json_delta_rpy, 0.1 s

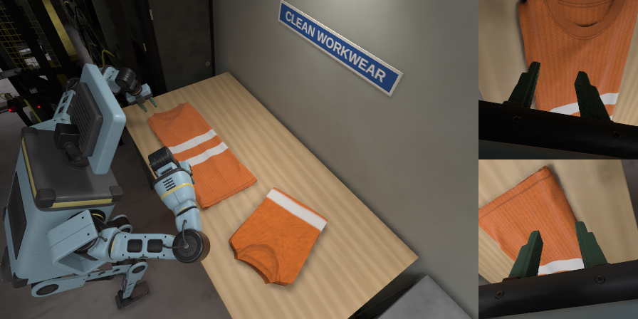R 455 -162 144, 31 0 -95, -91 27 -30, 42. L 506 348 145, 33 0 -94, 91 -27 32, 45. Base. Camera 264 -805 1104, 36 52 -78, 84 -54 3

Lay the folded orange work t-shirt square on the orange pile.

{"right": {"position": {"x": 0.1, "y": 2.3, "z": 1.6}, "rotation": {"roll": 0.1, "pitch": 0.3, "yaw": -0.8}}, "left": {"position": {"x": 1.9, "y": -2.5, "z": 1.1}, "rotation": {"roll": 0.2, "pitch": 0.5, "yaw": -0.9}}}
